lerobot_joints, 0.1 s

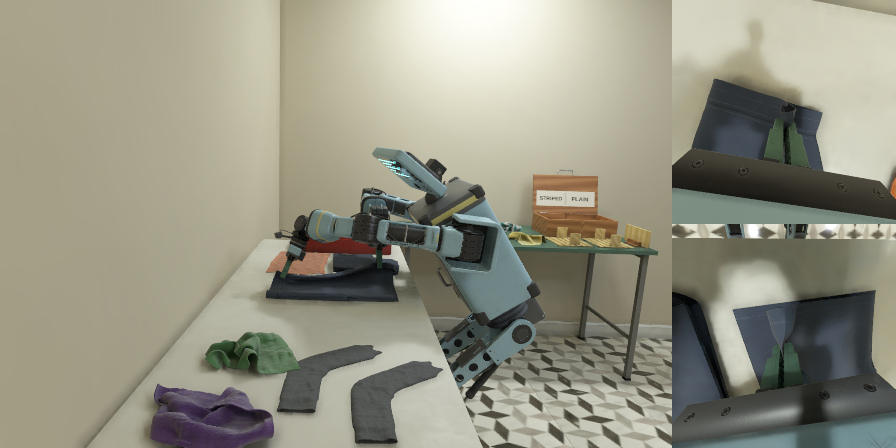R joints 134 41 -95 139 -83 70 -88, 330 -85 73, -4 27 -96, -9 96 27, 3. L joints 129 -7 -107 44 -99 76 -125, 709 11 53, 40 19 -90, 5 -98 -19, 5. Torso joints 314. Base. Camera 526 1806 597, -1 -98 -19, -100 0 3
{"right_j1.pos": 133.6, "right_j2.pos": 41.4, "right_j3.pos": -94.9, "right_j4.pos": 138.9, "right_j5.pos": -83.2, "right_j6.pos": 69.6, "right_j7.pos": -88.4, "right_grip.pos": 3, "left_j1.pos": 129.2, "left_j2.pos": -6.9, "left_j3.pos": -107.2, "left_j4.pos": 44.5, "left_j5.pos": -98.8, "left_j6.pos": 76.4, "left_j7.pos": -125.1, "left_grip.pos": 4, "t1.pos": 314.4, "forward.pos": 0.0, "left.pos": 0.0, "turn_left.pos": 0.0}

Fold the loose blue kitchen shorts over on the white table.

{"right_j1.pos": 130.5, "right_j2.pos": 45.6, "right_j3.pos": -97.5, "right_j4.pos": 141.1, "right_j5.pos": -88.4, "right_j6.pos": 65.9, "right_j7.pos": -88.8, "right_grip.pos": 0, "left_j1.pos": 128.7, "left_j2.pos": -6.9, "left_j3.pos": -108.5, "left_j4.pos": 46.5, "left_j5.pos": -100.4, "left_j6.pos": 74.5, "left_j7.pos": -126.4, "left_grip.pos": 0, "t1.pos": 314.1, "forward.pos": 0.0, "left.pos": 0.0, "turn_left.pos": 0.0}
